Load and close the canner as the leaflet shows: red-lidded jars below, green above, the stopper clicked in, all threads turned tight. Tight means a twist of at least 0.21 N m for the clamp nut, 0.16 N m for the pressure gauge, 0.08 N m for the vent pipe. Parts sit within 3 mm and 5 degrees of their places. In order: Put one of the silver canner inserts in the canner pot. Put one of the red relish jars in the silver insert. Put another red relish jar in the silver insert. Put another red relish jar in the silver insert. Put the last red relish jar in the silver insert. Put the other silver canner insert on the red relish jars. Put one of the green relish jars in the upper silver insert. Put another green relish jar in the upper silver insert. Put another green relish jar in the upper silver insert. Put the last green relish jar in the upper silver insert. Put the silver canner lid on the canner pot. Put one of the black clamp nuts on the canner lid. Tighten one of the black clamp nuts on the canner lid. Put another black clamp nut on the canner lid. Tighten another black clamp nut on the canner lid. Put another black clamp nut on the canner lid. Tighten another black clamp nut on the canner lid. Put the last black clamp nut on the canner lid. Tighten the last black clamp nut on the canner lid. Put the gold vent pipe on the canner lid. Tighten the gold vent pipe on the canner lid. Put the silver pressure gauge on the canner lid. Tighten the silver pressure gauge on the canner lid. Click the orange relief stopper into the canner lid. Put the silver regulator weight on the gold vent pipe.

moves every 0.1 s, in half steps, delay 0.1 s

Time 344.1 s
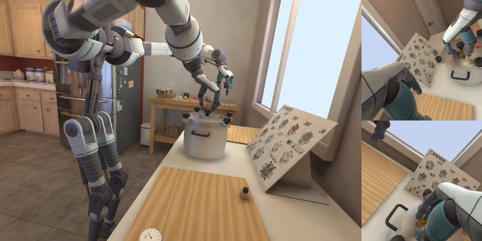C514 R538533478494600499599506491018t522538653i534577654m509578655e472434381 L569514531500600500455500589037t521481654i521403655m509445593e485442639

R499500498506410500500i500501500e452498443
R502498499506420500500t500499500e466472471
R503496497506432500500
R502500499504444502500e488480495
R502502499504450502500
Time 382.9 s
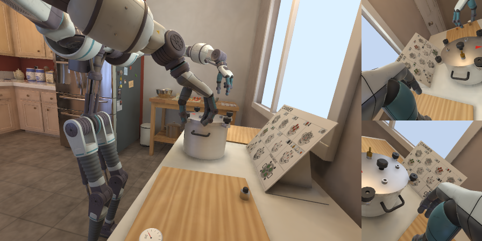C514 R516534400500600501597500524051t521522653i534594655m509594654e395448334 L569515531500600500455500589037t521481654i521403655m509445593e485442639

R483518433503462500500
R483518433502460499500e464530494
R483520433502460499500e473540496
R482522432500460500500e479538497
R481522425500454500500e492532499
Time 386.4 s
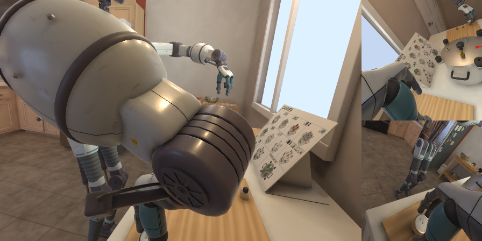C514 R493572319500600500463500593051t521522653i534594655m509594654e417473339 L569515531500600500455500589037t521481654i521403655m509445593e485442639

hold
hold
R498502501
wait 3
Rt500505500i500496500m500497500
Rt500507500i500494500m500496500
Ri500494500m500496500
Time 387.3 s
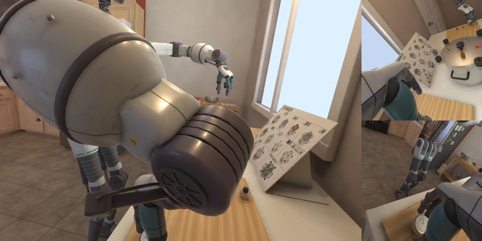C514 R493573319500600500463500593044t521526653i534591655m509592654e417473339 L569515531500600500455500589037t521481654i521403655m509445593e485442639

Rt500504500i500494500m500496500
Rt500499500i500494500m500496500
Rt500498500i500493500m500496501
Rt500501499i499498499m500501500
Rt501508499i499498499m500499499
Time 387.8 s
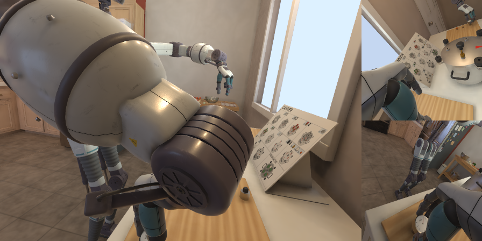C514 R493573319500600500463500593039t521526653i534584655m509587655e417473339 L569515531500600500455500589037t521481654i521403655m509445593e485442639

Rt501513498i499497499m500497499
Rt501515498i499494499m500495499
R500496500t501513498
R500490500i499491498m500494498e499488498
R500482500t501510498i499492498m500495498
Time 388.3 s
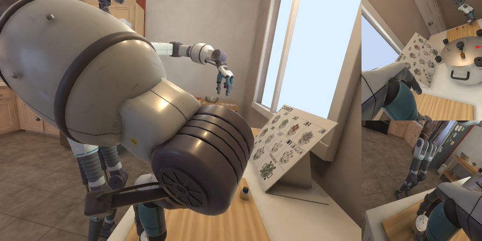C514 R493572319500600500463500593036t521530653i534585655m509587654e417472339 L569515531500600500455500589037t521481654i521403655m509445593e485442639

R500476500t501508499i499493499m500496499
R502470506t501509498
R506460516t501511498
R514454535500502500500t501512497m499495498
R526458559t501513497i499492498
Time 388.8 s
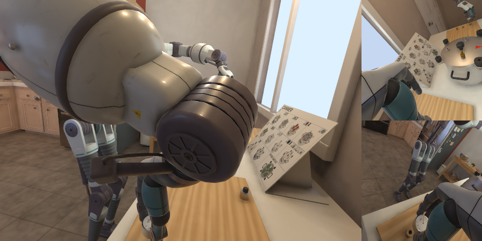C514 R494563323500600500464500593036t521530653i534585655m509587654e413468338 L569515531500600500455500589037t521481654i521403655m509445593e485442639

R534462578500502500500e499478498
R538462588501504502500e506478500
R540462592501504502500e510482502
R540464592501504502500e511488504
R540464592502504499500e514488504
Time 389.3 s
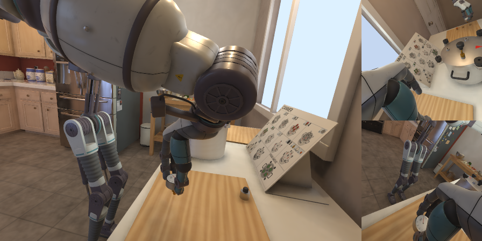C514 R505552346500600499467501594035t521530653i534585655m508587654e415463338 L570515531500600500455500589037t521481654i521403655m509445593e485442639

R540462592502504499500e521486506
R542462593503504500500e526488509
R542464593503504500500e529490510
R542464593502504499500e530488511
R540464592502504499500e534488513
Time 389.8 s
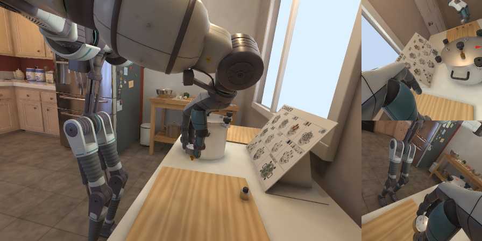C514 R516543371500600499470501596035t521530653i534585655m508587654e422459340 L569515531500600500455500589037t521481654i521403655m509445593e485442639

R542462590502504499500e537486516
R540464592e541488518
R540462592500504500500e544486521
R542464590e545486522
R542464593502504499500e547484525
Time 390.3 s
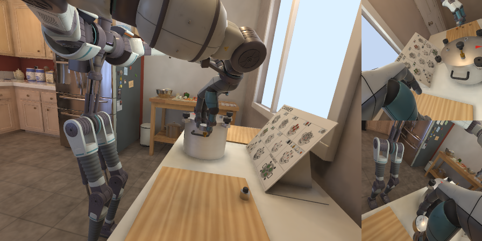C514 R527532396500600499474501596035t521530653i534585655m508587654e434455346 L570514531500600500455500589037t521481654i521403655m509445593e485442639

R539466593503504500500e549486527
R540460592502504499500e548482530
R540464592502504499500e551484533
R540466592502504499500e552486537
R542474593500504500500e555488540
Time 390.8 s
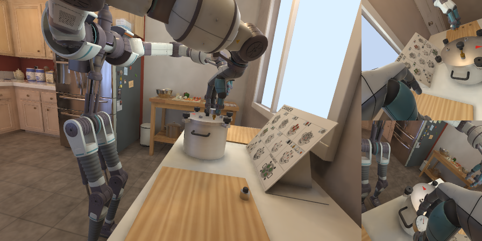C514 R538523422500600500477500597035t521530653i534584655m508587654e448451355 L569515531500600500455500589037t521481654i521403655m509445593e485442639

R543480595500504500500e556488545
R543492595502504499500e557494546
R543492592500504497500e553494547
R535498583e547498547
R528506568502502499500e538502539
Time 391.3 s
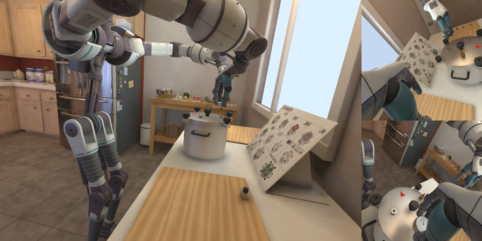C514 R550520447500600499480501598035t521530653i534584655m508587654e464449368 L570515531500600500455500589037t521481654i521403655m509445593e485442639

R520520546502502499500
R511530522
R505526506
R500518500
hold
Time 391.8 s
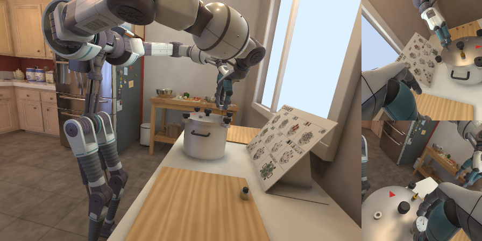C514 R553525454500600500481500598035t521530653i534584655m508587654e468452372 L570515531500600500455500589037t521481654i521403655m509445593e485442639

hold
R501498502
hold
R500502500t500513498m501494499
R500502500503494500500
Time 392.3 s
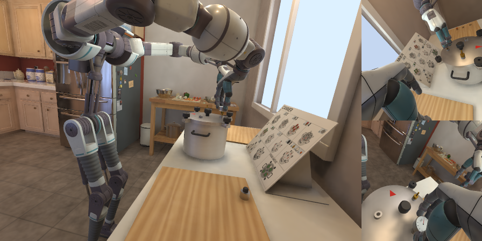C514 R553526454500600500481500598035t521530653i534584655m508587654e468452372 L570515531500600500455500589037t521481654i521403655m509445593e485442639

R500502500506488500500
R500502503506488500500
R500504503504490499500
R500506500503492500500
R500510500
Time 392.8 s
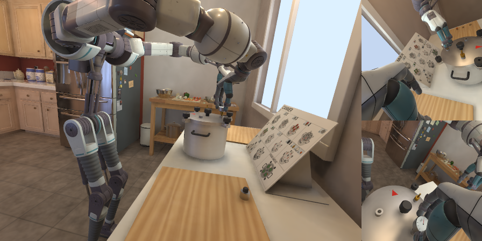C514 R553526454500600504472496596035t520530653i534584655m509588654e469455373 L569515531500600500455500589037t521481654i521403655m509445593e485442639

R500516500
R500518500500500500500e501502502
hold
hold
hold
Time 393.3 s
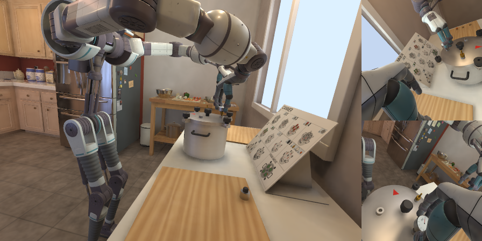C514 R552528455500600505471495596035t520530653i534583655m509587654e470455374 L569515531500600500455500589037t521481654i521403655m509445593e485442639

hold
R502502499
R502494499
R502490499
R502486499
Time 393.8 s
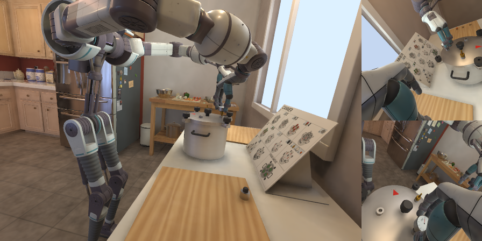C514 R553527455500600505471496596035t520530653i534583655m509588654e469455374 L570515531500600500455500589037t521481654i521403655m509445593e485442639

hold
hold
hold
Rt502513497i499494499
hold
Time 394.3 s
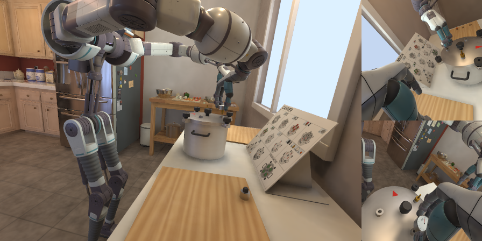C514 R553526454500600505471496596035t520530653i534583655m509588654e469455374 L569515531500600500455500589037t521481654i521403655m509445593e485442639

R500506497503502500500
R498510494
R498512494501502502500
R499508498
R498510501
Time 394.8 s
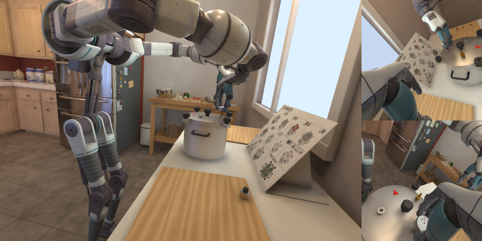C514 R552528453499600506473494596035t521530653i534584655m509588655e469456373 L569515531500600500455500589037t521481654i521403655m509445593e485442639

R500512503
hold
R500504500
hold
hold
R504504502494516500500e496482495
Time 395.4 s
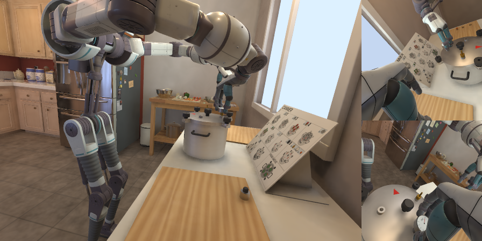C514 R552529454499600506473494596035t521530653i534583655m509587654e469457373 L569515531500600500455500589037t521481654i521403655m509445593e485442639

R505504503486534499500
R505504503489552499500
R506506500494566500500e461466462
R503504497499572498500
R503504497499574498500e460440471
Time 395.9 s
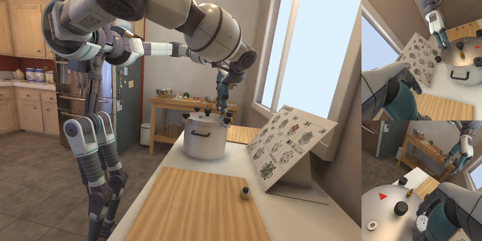C514 R553529454499600499522501598035t522529653i534584655m509587654e462448366 L569515531500600500455500589037t521481654i521403655m509445593e485442639

R503504497499570498500
R503504497500558497500e482424500
R505504496500550497500
R503506495499546498500
R503506495497544500500e507398549
